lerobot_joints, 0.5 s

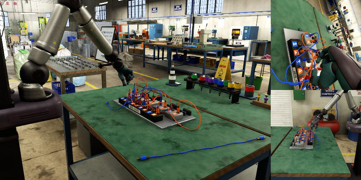R joints -6 31 6 107 24 2 -59, 592 114 163, 21 -25 -95, 77 64 1, 9, tips 18 30 106, 17 64 108, 7 43 74, -10 40 66, -22 40 59. Torso joints 723. Base. Camera -91 -1014 510, 53 80 -27, 84 -55 0
{"j1.pos": -6.0, "j2.pos": 30.6, "j3.pos": 6.5, "j4.pos": 106.7, "j5.pos": 24.1, "j6.pos": 1.8, "j7.pos": -59.4, "grip.pos": 10, "thumb_x.pos": 17.8, "thumb_y.pos": 29.6, "thumb_z.pos": 106.3, "index_x.pos": 17.5, "index_y.pos": 64.5, "index_z.pos": 108.1, "middle_x.pos": 6.5, "middle_y.pos": 43.3, "middle_z.pos": 73.8, "ring_x.pos": -9.8, "ring_y.pos": 40.0, "ring_z.pos": 65.8, "little_x.pos": -21.7, "little_y.pos": 39.6, "little_z.pos": 59.2, "t1.pos": 722.9, "forward.pos": 0.0, "left.pos": 0.0, "turn_left.pos": 0.0}

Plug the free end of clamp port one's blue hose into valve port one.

{"j1.pos": -25.6, "j2.pos": 29.9, "j3.pos": -8.6, "j4.pos": 109.2, "j5.pos": 37.8, "j6.pos": 4.8, "j7.pos": -38.4, "grip.pos": 10, "thumb_x.pos": 17.8, "thumb_y.pos": 29.0, "thumb_z.pos": 106.4, "index_x.pos": 17.4, "index_y.pos": 64.2, "index_z.pos": 108.1, "middle_x.pos": 6.5, "middle_y.pos": 43.4, "middle_z.pos": 74.0, "ring_x.pos": -9.9, "ring_y.pos": 40.5, "ring_z.pos": 65.3, "little_x.pos": -21.5, "little_y.pos": 39.6, "little_z.pos": 58.8, "t1.pos": 722.9, "forward.pos": 0.0, "left.pos": -0.1, "turn_left.pos": 0.0}
